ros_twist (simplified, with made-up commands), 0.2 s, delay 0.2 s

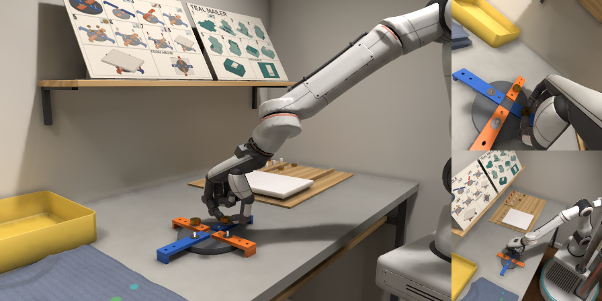R 437 420 27, 0 0 -100, 97 23 -1, 10, tips 23 43 155, 25 87 156, 9 63 99, -14 59 88, -31 58 79. Base. Camera -263 913 358, 81 -56 -18, -57 -82 0

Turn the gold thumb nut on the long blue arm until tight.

twist: {linear: {x: 0.000, y: 0.000, z: 0.000}, angular: {x: 0.00, y: 0.00, z: 0.00}}
gripper: {position: 0.008}
thumb: {thumb_x: -0.050, thumb_y: 0.020, thumb_z: -0.001}
index: {index_x: 0.044, index_y: -0.020, index_z: -0.001}
middle: {middle_x: 0.000, middle_y: 0.000, middle_z: 0.000}
ring: {ring_x: 0.000, ring_y: 0.000, ring_z: 0.000}
little: {little_x: 0.000, little_y: 0.000, little_z: 0.000}
cmd_vel: {linear: {x: 0.000, y: 0.000}, angular: {z: 0.00}}
